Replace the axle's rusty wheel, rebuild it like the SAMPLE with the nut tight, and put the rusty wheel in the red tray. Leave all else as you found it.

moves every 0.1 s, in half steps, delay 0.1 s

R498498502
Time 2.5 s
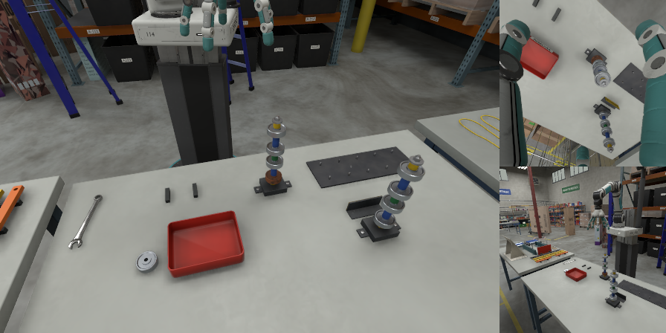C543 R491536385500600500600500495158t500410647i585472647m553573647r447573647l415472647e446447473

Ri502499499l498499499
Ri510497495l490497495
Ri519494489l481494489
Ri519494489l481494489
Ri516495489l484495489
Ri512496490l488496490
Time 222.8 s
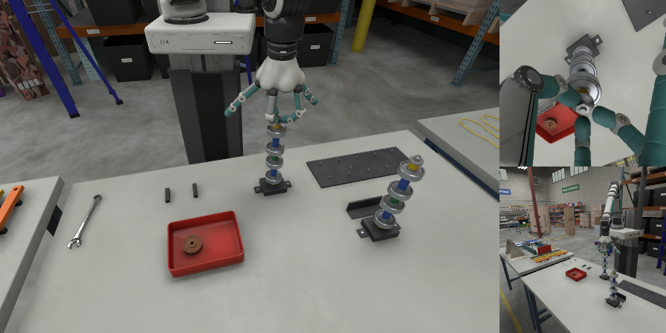C543 R516586384500600500545500411021t500481633i611464631m511515633r489515632l388463629e474453446

R498498502500398500500
R497498504500398500500
R497498504500396500500
R500498502500396500500
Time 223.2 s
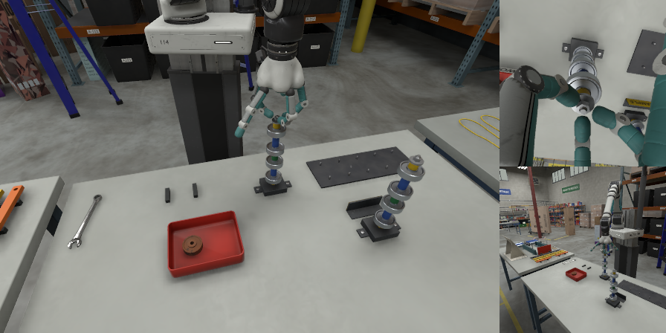C543 R516586384500600500595500468021t500481633i611464631m511515633r489515632l388463629e474453446

R500498502500396500500
R498498502500396500500
R498498502500396500500
R498498502500396500500
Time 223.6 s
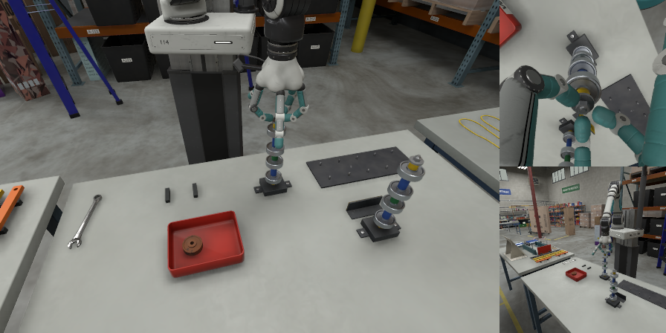C543 R516586384500600500589500545021t500481633i611464631m511515633r489515632l388463629e474453446

R498498502500396500500
R498498502500396500500
R498498502500396500500
R499498504500396500500
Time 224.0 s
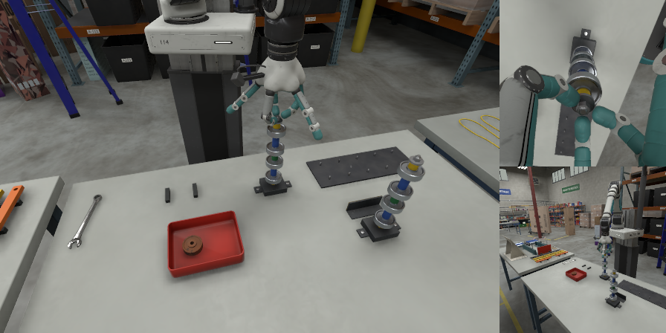C543 R516586384499600500531500595021t500481633i611464631m511515633r489515632l388463629e474453446

R499498504500396498500
R498498502500404498500
R496498501500440500500
R498498502
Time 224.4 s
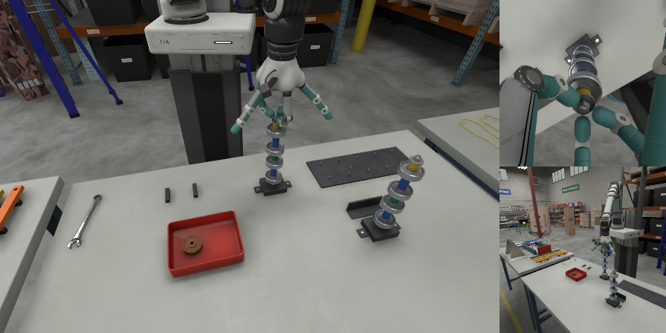C543 R516586384500600500467499594021t500481633i611464631m511515633r489515632l388463629e474453446

hold
hold
Rt500502500i502500498m499498500r501499501
Rt500506500m497496500r503497501
Rr503496500
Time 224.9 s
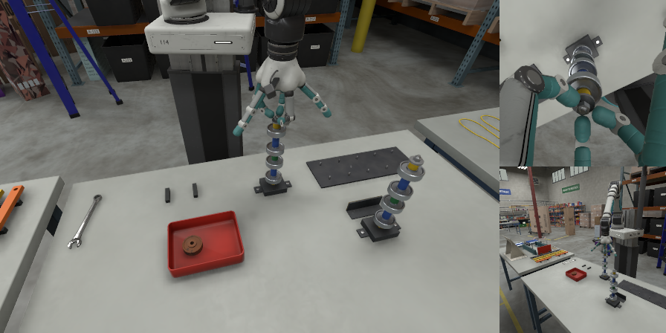C543 R516586384499600500466499594018t500483633i611464631m510514633r490514633l388463629e474453446

Rt500506500i502499498m497496500r503496500
Rt500506499m497495499r503495499
Rt500501499m499499499r500499499
Rt500502497m498498497r501498497l501500501
Rt500504495i499500501m497497496r503497496l503501503
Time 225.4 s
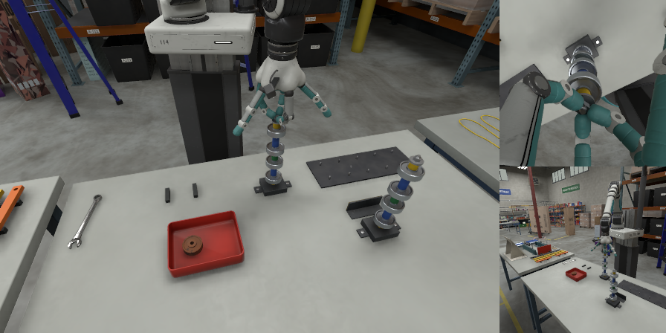C543 R516586384499600500466499594011t500487633i611464631m508511633r492511633l388463629e474453446

R498498502500506500500t500506495i495502505m497496496r504496496l505502505
R498496502498542500500i492503506r503496497l506502505
R498498502498582500500t500505497i493502506l506502505
R499498504500600500500i494502505l506502505
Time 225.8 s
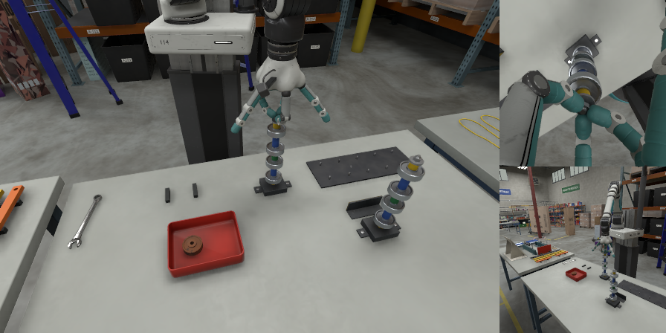C543 R516586384500600500497500600009t500488632i604466636m508510632r493511632l394465634e474453446

R500498502500604500500i494502504l506502504
R498498502500604500500i496501503m496497497l506502504
R498498502500604500500l506502504
R498498502500604500500i497501502l507502504
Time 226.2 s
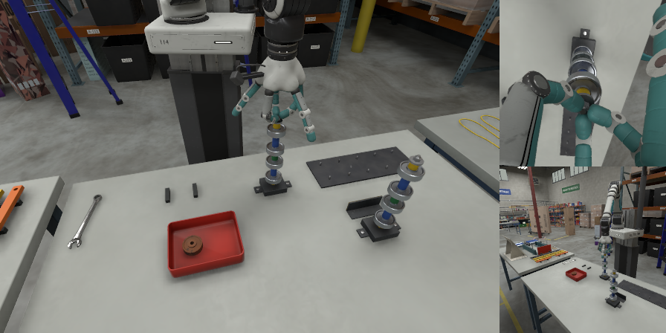C543 R516586384500600500569500573009t500488632i600467640m508510632r493511632l400468639e474453446

R500498502500604500500i499500501l507502504
R500498502498604500500l507502504
R500498502498604500500i500500499l506502503
R498498502500604500500
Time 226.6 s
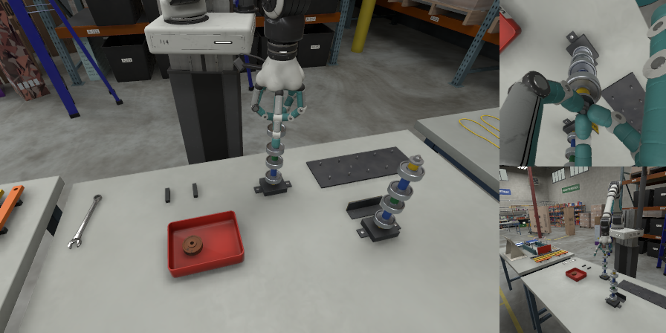C543 R516586384500600500600500502009t500488632i599468641m508510632r493511632l408470644e474453446

R498498502500604498500
R498498502500604500500i495502503m495497497
R498498502500604500500i493502504
R498500502500604500500
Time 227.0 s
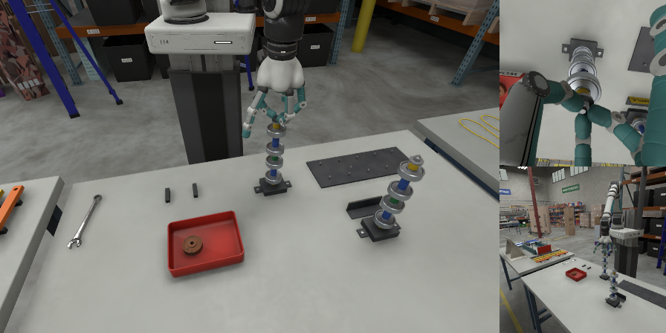C543 R516586384500600500572500431009t500488632i595469643m508510632r493511632l410471644e474453446

R498500502500604500500
R498500502500604500500
R498500502500604500500i498501501
R498500502500604500500
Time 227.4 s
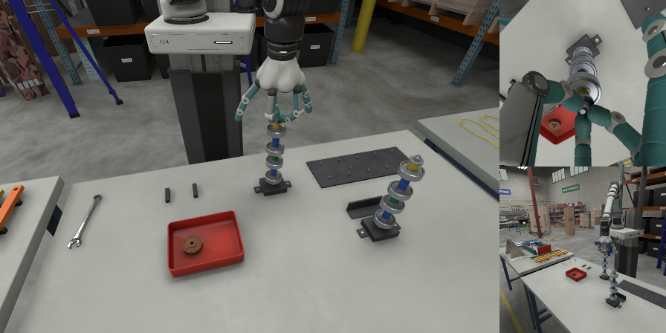C543 R516586384500600500502500400009t500488632i591470645m508510632r493511632l410471644e474453446

R498500502500604500500
R498498502498604500500
R498498502498604500500
R498500502500604500500
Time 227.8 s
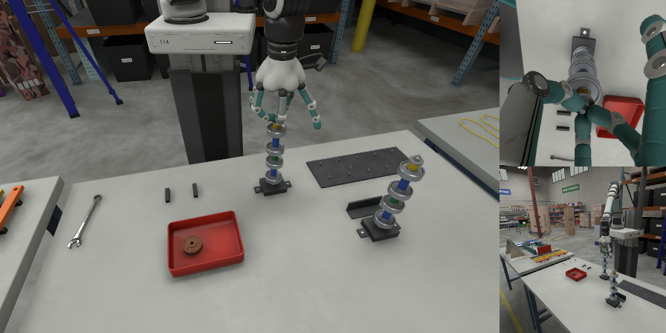C543 R516586384500600500431500428009t500488632i590471645m508510632r492511632l410471644e474453446

R498500502500604500500
R498500502500604500500
R498500502498604500500
R498500502498604500500
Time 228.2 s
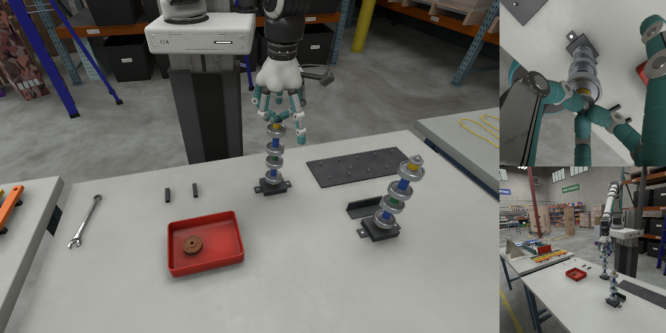C543 R516586384500600500400500499009t500488632i590471645m508510632r492511632l410471644e474453446

R498500502500604500500
R498500502500604500500
R498500502500578500500
R500498502500534500500
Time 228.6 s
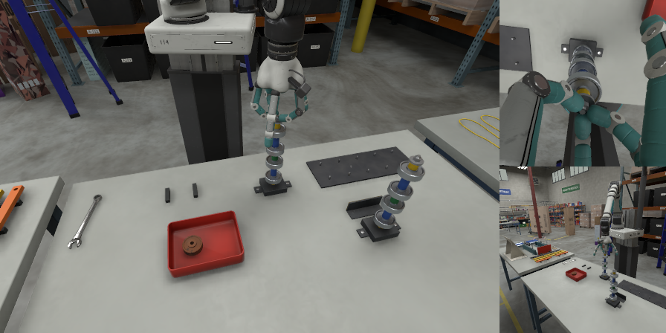C543 R516586384499600500423499564009t500488632i590471645m507510632r492511632l410471644e474453446

R500498502500508500500
hold
Rt500504497r502496498
Rt500502499m498499498r501498499
Rt500499500m499500500r500499500
Rm500501500r500501500
R498500502m501501500r499501500
Rt500499500r499501500
Rt500498500m501502500r498502500
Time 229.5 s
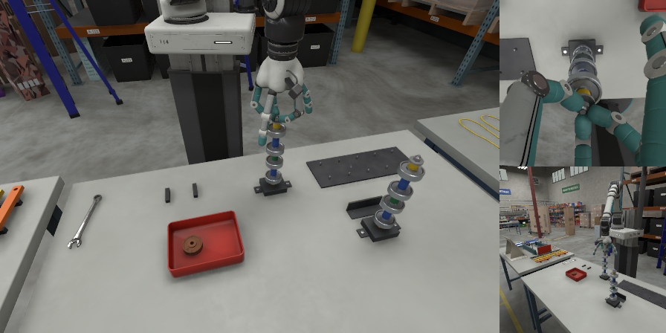C543 R516586384499600500426499567011t500487632i590471645m508511633r492512632l410471644e474453446

Rt500495500m503504500r497504500
Rm503504500r497504500
Ri507498496m502503500r498502500l493498497
Rt500498500i513496492l486495492
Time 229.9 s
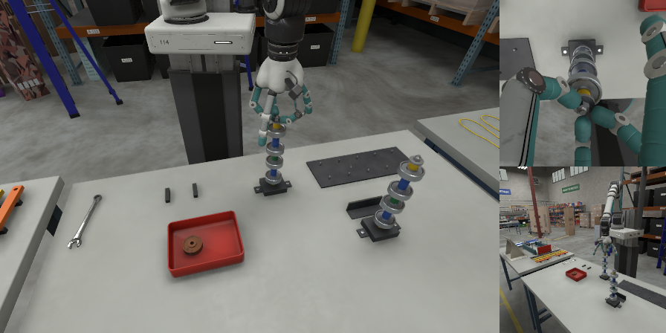C543 R516586384499600500426499567021t500483632i590471645m511515632r489515632l409470644e474453446

R498498502498472500500i516495490r500499500l484495490
R498498502500428500500i513496491l487496491
R499496504500402500500i511496492l489497492
R499498504500396498500i508497493l493498494
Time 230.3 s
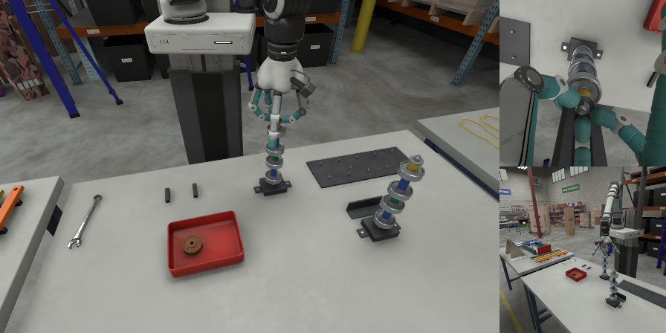C543 R516586384499600500404499528021t500481632i607465634m511515633r489515632l392465634e474453446

R498498502500394498500i506498495l495498496
R496498501500394500500
R498498502500396500500i503499497l497499497
R500498502500396500500i502499498
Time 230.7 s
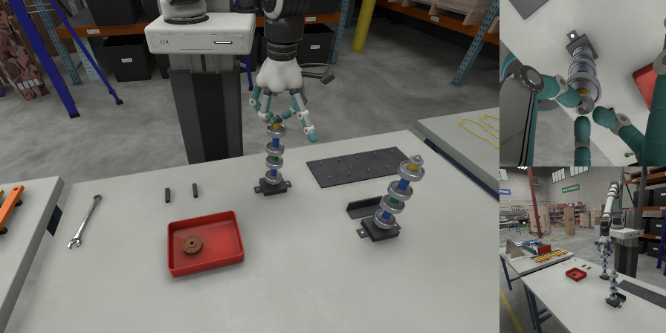C543 R516586384500600500413500451021t500481632i612464630m511515633r489515632l388463630e474453446

R498498502500394500500
R497498504500394500500
R497498504500394500500i501500499
R498498502500394500500
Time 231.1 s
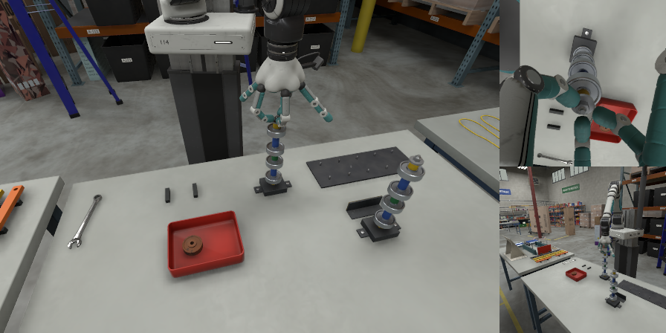C543 R516586384500600500475500403021t500481632i613463629m511515633r489515632l387463629e474453446

R498498502500394500500
R498498502500396500500
R498498502500422500500
R498498502500464500500
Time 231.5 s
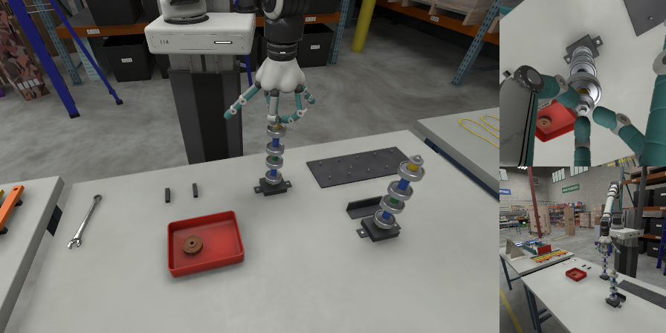C543 R516586384500600500545500411021t500481632i611464631m511515633r489515632l387463629e474453446

hold
hold
Rt500502500m499498500r501499500
Rt500505500m497496500r503497500
hold
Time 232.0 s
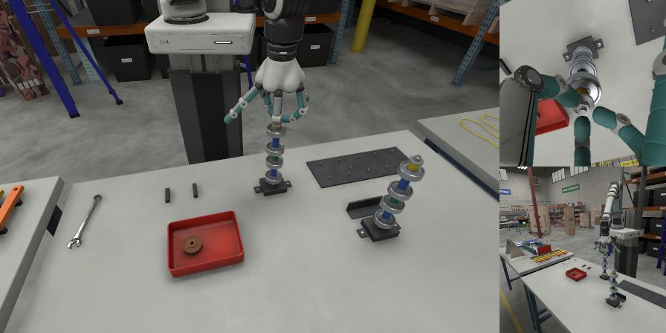C543 R516586384500600500548500412020t500482632i611464631m511515633r489514632l387463629e474453446

Rt500505500m497496500r503497500
Rt500505500m497496500r503496500
Rt500499500m497496500
Rm500500499r503496500
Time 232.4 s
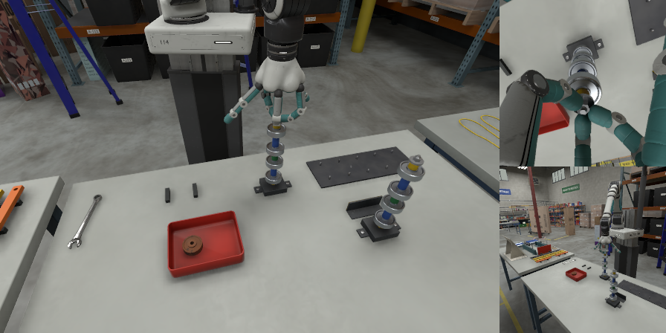C543 R516586384500600500548500412010t500487633i611464631m508511633r492511633l387463629e474453446

R500498502t500502498m499498498r500499499
Rt500506497i499500500m498497497r501499498l504501503
Rt500507496i496501504m497496497r502498497l506502505
R498498502500510500500t500505498i494502505l506502505
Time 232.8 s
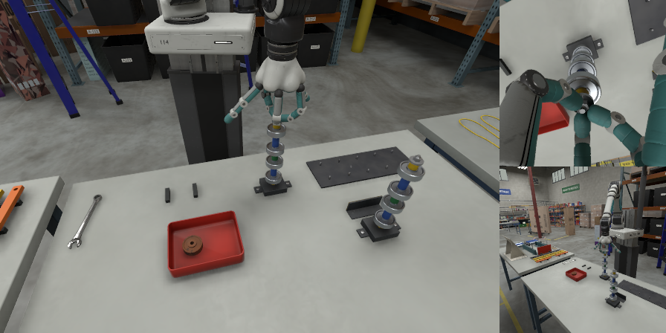C543 R516586384500600500548500412009t500487632i610464632m508510633r492510632l389464631e474453446

R498498502500548500500i494502505l506502505
R500498502500588500500i495502504l506502505
R500500502498604500500t500505496i494502504l506502505
R500500502498606500500i496501503m497496497r503497497l506502504
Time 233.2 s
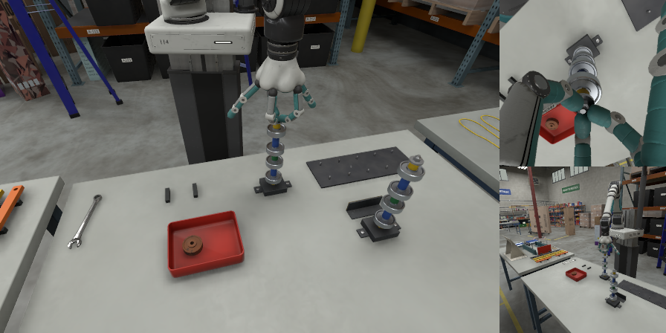C543 R516586384500600500505500400009t500488633i603466638m508510633r493510632l396466636e474453446

R498500502500606498500t500506496i497501502l506502504
R498500502500606498500i496501502l506502504
R498500502500606500500i498501501l507502504
R498500502500604500500i497501501l507502504
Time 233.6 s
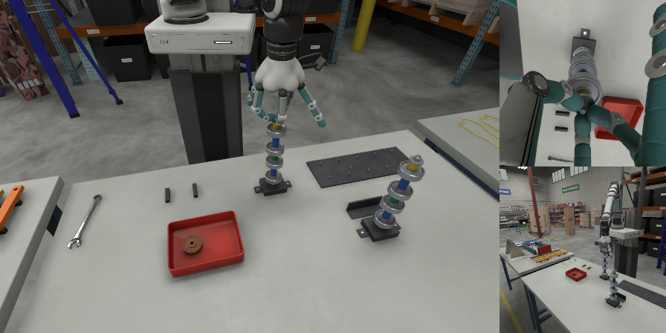C543 R516586384500600500432500427009t500488633i598468641m508510633r493510632l403468641e474453446

R498500502500604500500i496501502
R498500502500606500500i495502503l504501502
R498500502500606500500i494502503l503501501
R498500502500606500500
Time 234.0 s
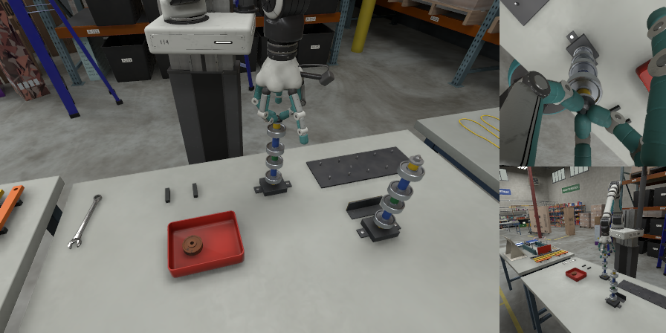C543 R516586384500600500400500498009t500488633i594469643m508510633r493510632l409470644e474453446

R498500502500606500500
R498500502500596500500
R498500502500558500500
Ri499500500m495497497r501494496
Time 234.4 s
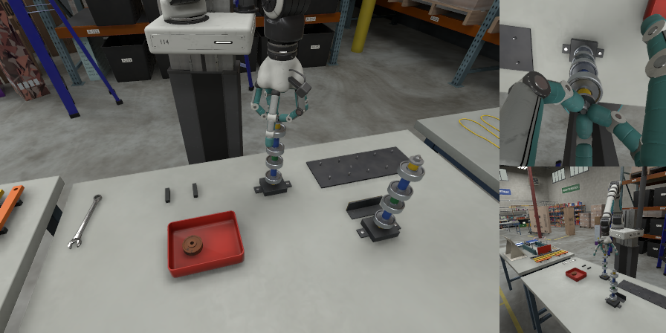C543 R516586384500600500424500565009t500488632i590471645m509509633r494512633l411471645e474453446

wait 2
Rt500503498m496498498r501495497
Rt500501499m499499499r501499499
Rt500499500m500501500r500501500
Rm501501500
Rt500498500r499501500
Rm501502500r499502500
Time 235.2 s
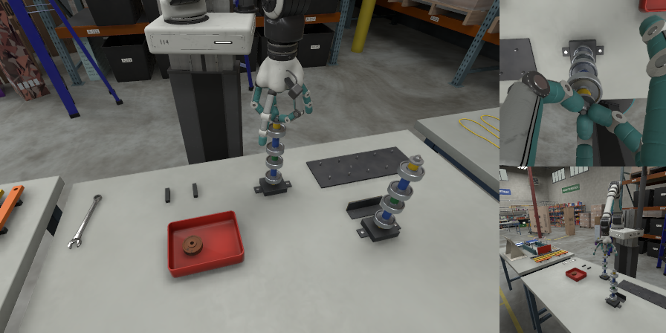C543 R516586384500600500426500567011t500488632i589471645m510510633r494513633l411471645e474453446

Rt500496500m502503500r497503500
Rt500493500i509497496m504506500r495505500l491497495
Rt500491500i516495491m504507500r494506500l487496492
Ri513496492r495504500l487496492
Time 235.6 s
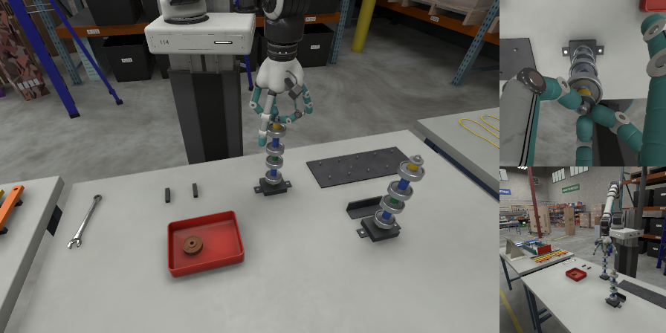C543 R516586384500600500426500567023t500481632i596469642m513515633r489517632l405469642e474453446

Ri513496491m501504500r497502500l488496492
Ri511497492l491497494
R498496502i509497493l493498495
R498490502l493498495
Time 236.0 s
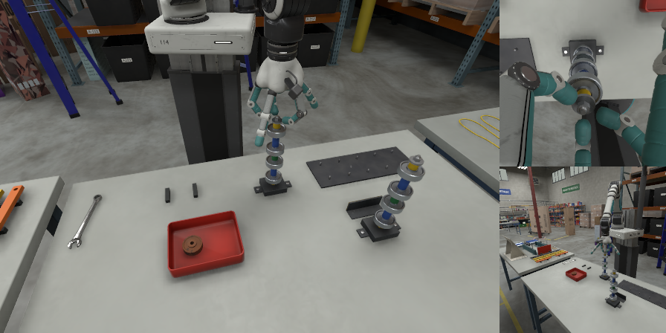C543 R516586384500600500426500567030t500477632i611464631m514519633r487519632l392465633e474453446

R498484502i502499498
R498480502
R498482502
R498488502l498499498
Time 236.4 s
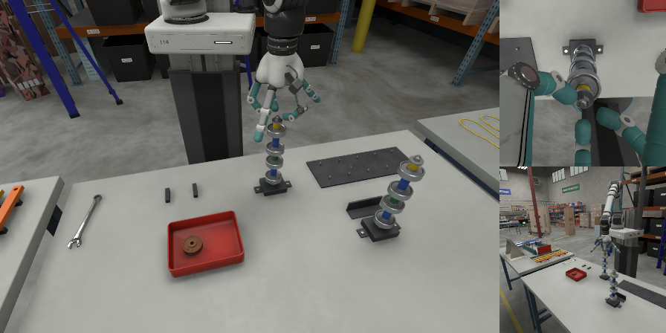C543 R516583384500600500426500567030t500477632i612463630m514519633r487519632l389464631e473452447

hold
hold
Rt500499500l500500499
R497488504500498500500t500497500m502502500r498502500
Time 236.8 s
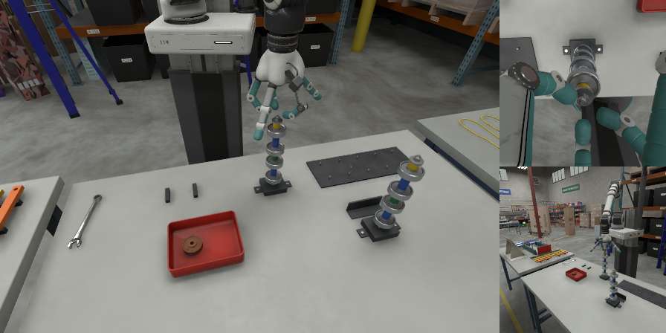C543 R516582384500600500426500567030t500477632i612463630m514519633r487519632l387463629e472452448

R497478504500492500500
R498470502500480500500
R494470501500470500500l499500500
R478482500500458500500m500501500l500500501
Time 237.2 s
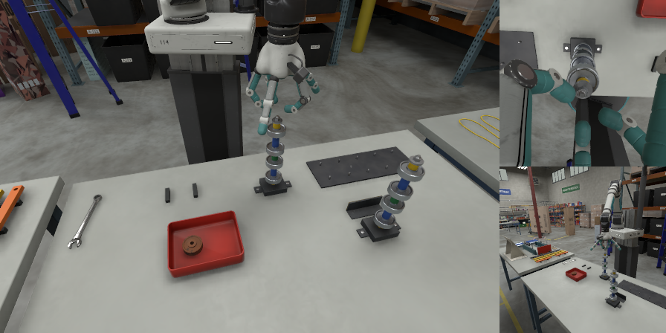C543 R515577384500600500417500556036t500474632i612463630m515520633r485521632l387463629e471450450

R458496497500448500500l500500501
R438512496500438500500
R426524496500430500500
R420530495500426500500
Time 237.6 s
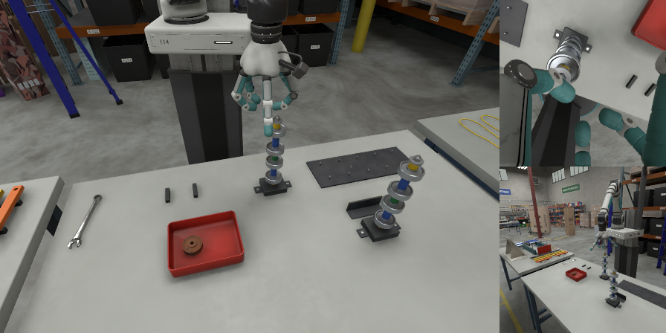C543 R503579383500600500401500513036t500474632i612463630m515521633r485521632l388463630e466449450

R418530493498424500500l499500499
R416530494498422500500
R416530494500422500500
R418530495500422502500
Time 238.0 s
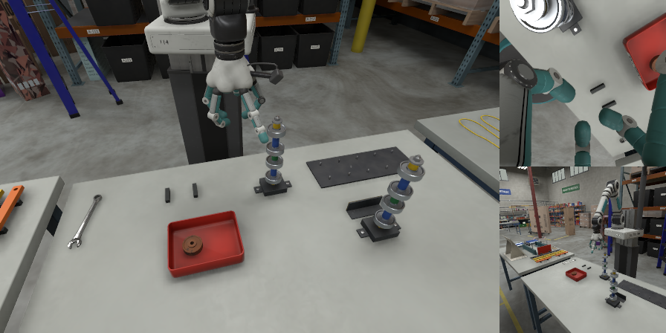C543 R486586381501600500410501457036t500474632i612463630m515521633r485521632l389464631e461449447

R418530495500422502500l498499498
R416530494500422500500
R416530492500422500500
R416530494498422502500l499500499
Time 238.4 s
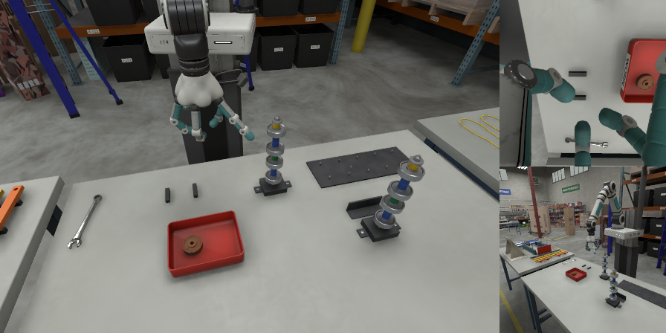C543 R468593379501600500449501414036t500474632i612463630m515521633r485521632l387463629e455451442

R418530495498422502500
R418530495500422500500
R418530495500422500500
R416530494500422502500
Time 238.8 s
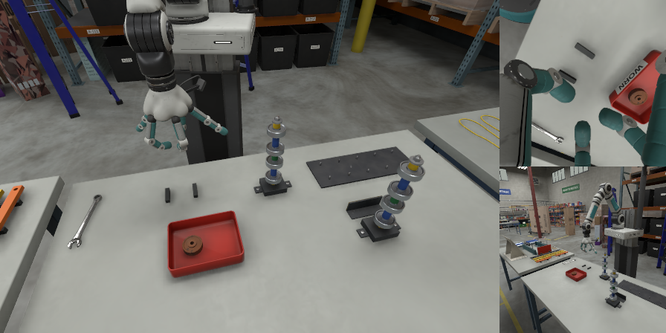C543 R450600378501600500506500400036t500474632i612463630m515521633r485521632l389464631e447454436

R418530493500422502500l498499498
R418530493500422502500
R416530494498422500500
R416530494498422500500l499500499
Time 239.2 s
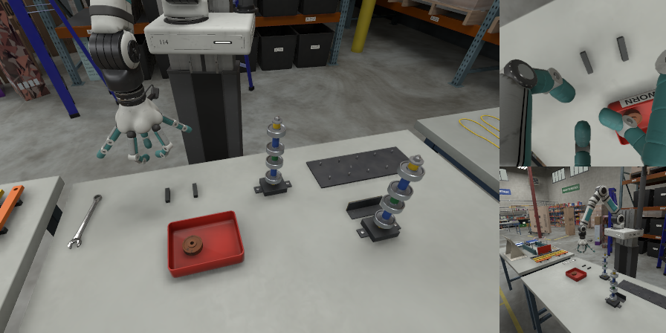C543 R432607376501600500560500420036t500474632i612463630m515521633r485521632l387463629e438459430

R418530495500422502500
R418530495500422502500
R418530493500422502500
R418530493500422502500
